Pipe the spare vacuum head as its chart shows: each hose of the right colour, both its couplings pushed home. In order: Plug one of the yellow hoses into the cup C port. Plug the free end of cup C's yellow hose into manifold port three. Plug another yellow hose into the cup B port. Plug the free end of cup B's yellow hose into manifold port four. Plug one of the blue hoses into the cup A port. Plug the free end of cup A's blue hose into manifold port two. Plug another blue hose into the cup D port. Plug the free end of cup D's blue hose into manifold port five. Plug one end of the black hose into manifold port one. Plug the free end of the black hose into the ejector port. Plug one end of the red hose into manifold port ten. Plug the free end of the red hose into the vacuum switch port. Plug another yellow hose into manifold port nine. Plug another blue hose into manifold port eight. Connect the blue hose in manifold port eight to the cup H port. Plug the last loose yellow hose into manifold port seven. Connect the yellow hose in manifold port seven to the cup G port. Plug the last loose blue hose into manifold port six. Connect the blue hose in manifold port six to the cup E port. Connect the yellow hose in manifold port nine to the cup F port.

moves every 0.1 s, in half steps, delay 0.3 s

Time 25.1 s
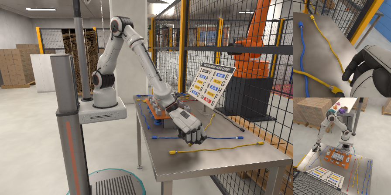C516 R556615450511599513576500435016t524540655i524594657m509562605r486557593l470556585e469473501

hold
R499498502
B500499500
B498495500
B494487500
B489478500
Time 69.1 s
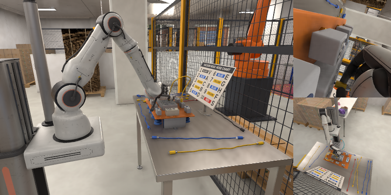C516 R543589555581537546452496588000t525551654i526579656m509564589r485561579l468559572e462476462

hold
R500514494
hold
hold
R500502494
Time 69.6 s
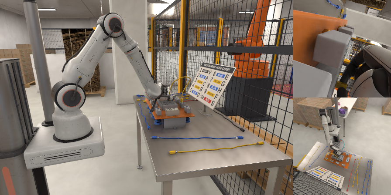C516 R542590555581537546452496588000t524551654i527579656m509564589r485561579l468559572e462477463

R500492494
R499492496
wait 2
R499496496t501511495i501488494
R499498496t499500500i500499500
Rt500499500i500501500
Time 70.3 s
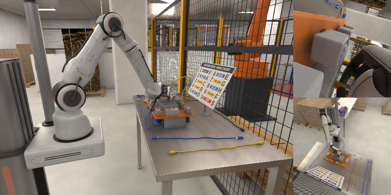C516 R542589555581538545452497588000t525551654i527579657m509564589r485561579l468559572e461476462

Rt500499500i501501500
Rt500498499i500501499
R499498496t500498499i500502499
R490498491t500491500i499510499m500498506r500498505l501497503
R479496486t500491501i498514499m500497510l500498504
R470490482t500494501i498510500m499498512r500498510l501498508
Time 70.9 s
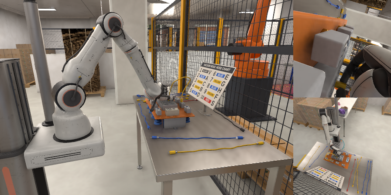C516 R542589555581538545452497588004t525548654i526582657m509564589r485561579l468559572e461476462

R468484481499500502500i499503500m499500509r500498507l501500505
R458474477496500507500i500498500m500501506r500500505l501500503
R450464470490500514500r500500503l501500502
R441456466485498519500m500500502r500500503l500500502
R437458465484500521500l500500502
